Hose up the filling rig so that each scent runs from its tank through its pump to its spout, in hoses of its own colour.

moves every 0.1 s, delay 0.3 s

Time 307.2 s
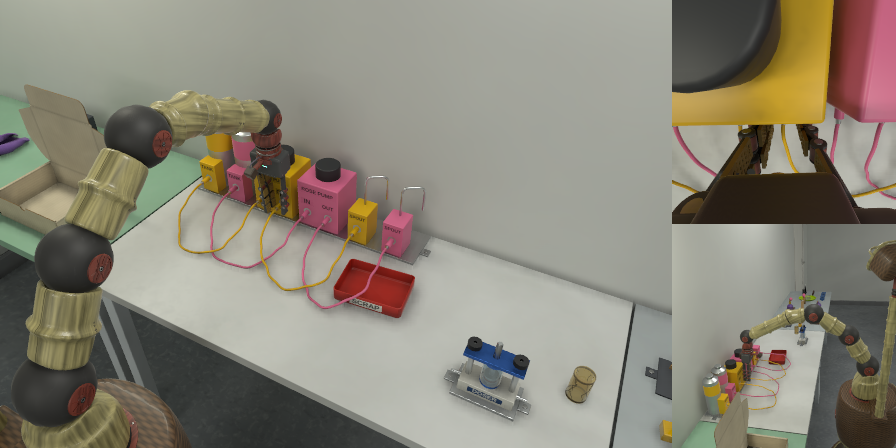C539 R455723546504600507589500454033e411616452

R489469479508501497500
R488471476510501496500
R488475475511500495500
R487478475512500494500
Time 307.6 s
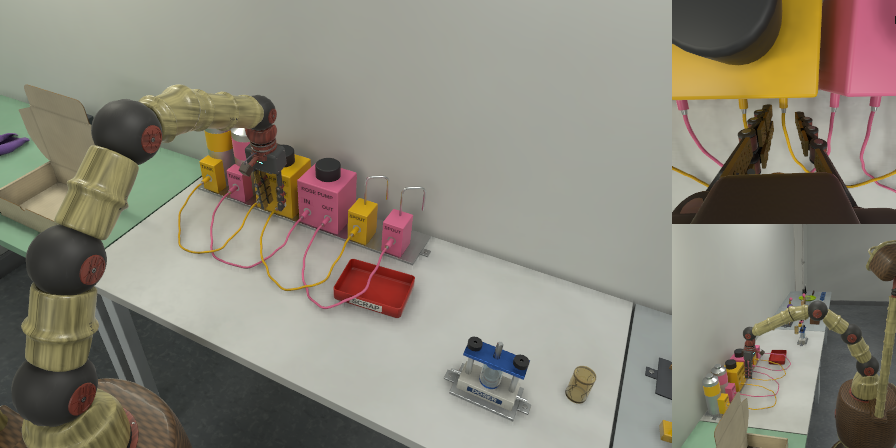C539 R453716543505599510589500454033e408609445

R486478474513500494500
R486477472513501495500
R486477470513501495500
R485478470514500494500
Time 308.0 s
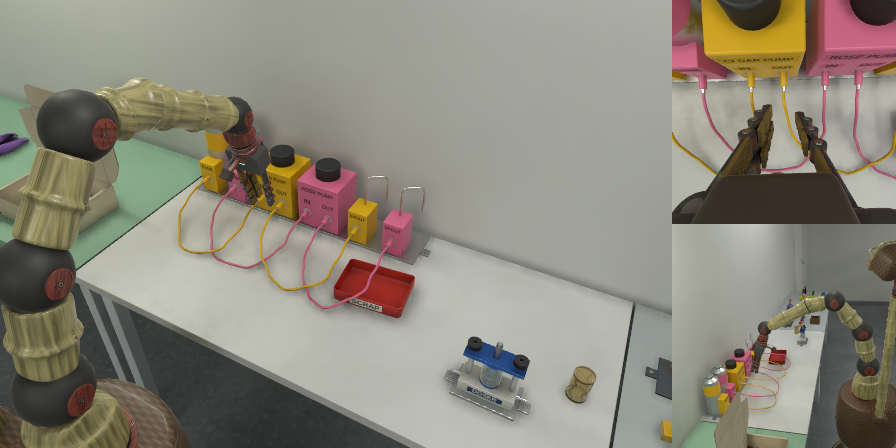C539 R448705532513595527588501453033e398596425

R484479470514500494500
R485480472512500495500
R487482475511500495500
R491486480509500496500
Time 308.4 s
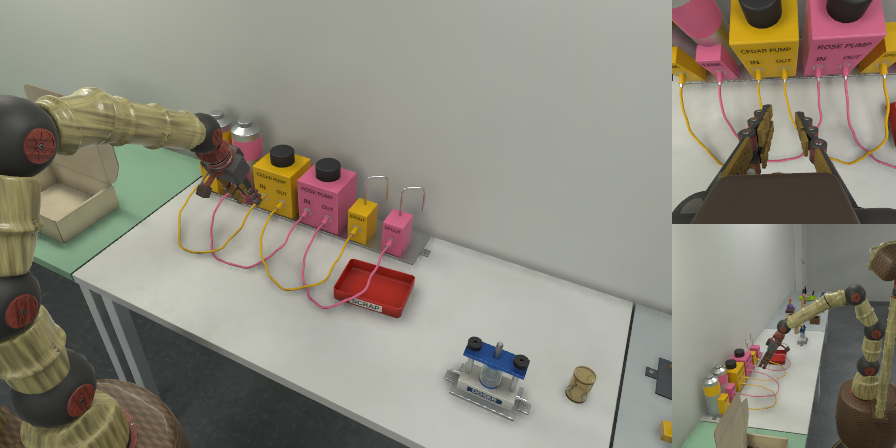C539 R441696520521586546588503453033e387589402

R493490485506500498500
R496493492503500499500
R499497497
hold
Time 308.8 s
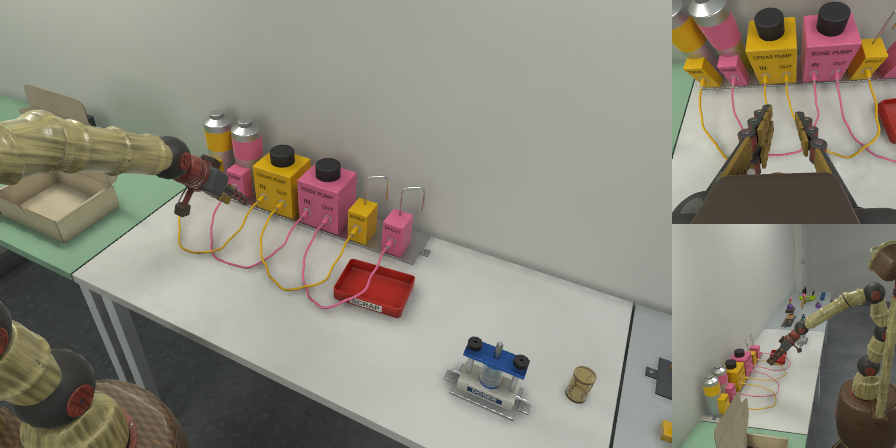C539 R435688510528575560589505454033e379587383

hold
hold
hold
R500497498
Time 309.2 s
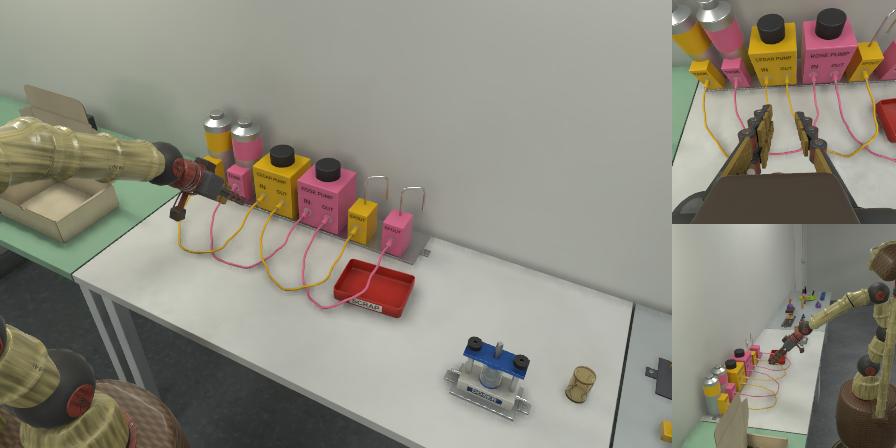C539 R434687508528573562589505454033e377587380

R500497497
hold
hold
hold
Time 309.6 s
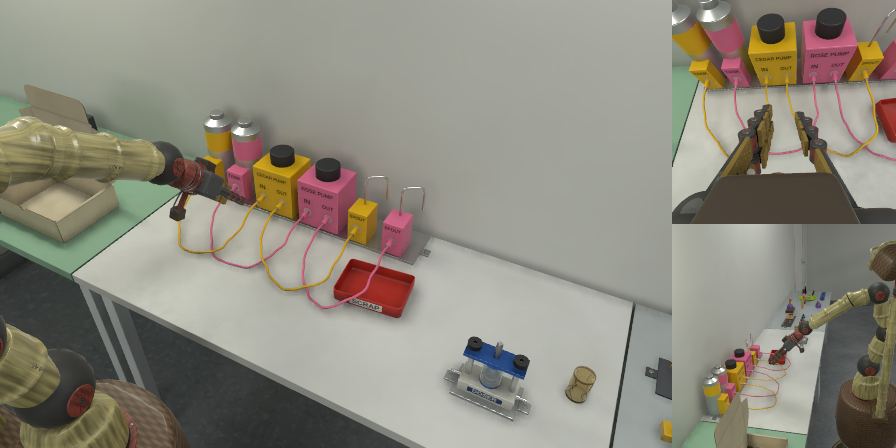C539 R434687508528573562589505454033e377587380

hold
hold
hold
hold
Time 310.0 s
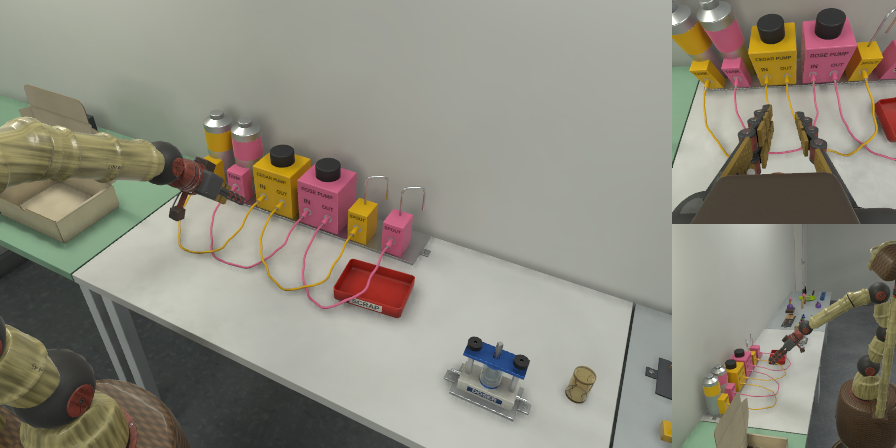C539 R434687508528573562589505454033e377587380

hold
hold
hold
hold
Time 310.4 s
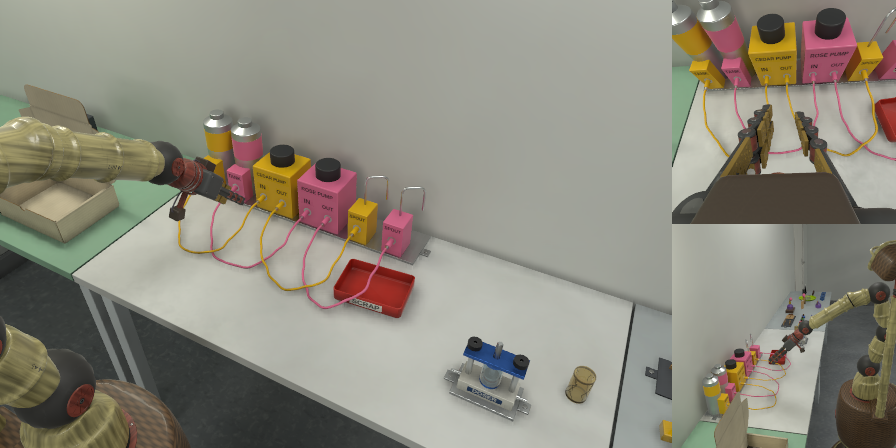C539 R434687508528573562589505454033e377587380

hold
hold
hold
hold
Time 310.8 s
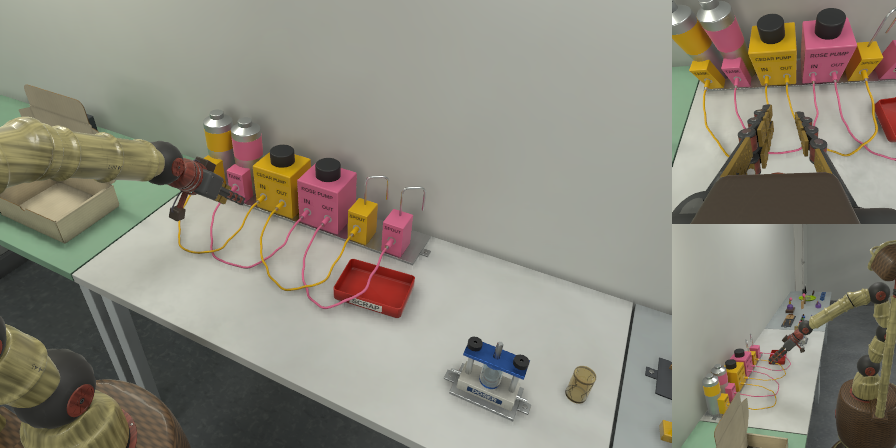C539 R434687508528573562589505454033e377587380

done
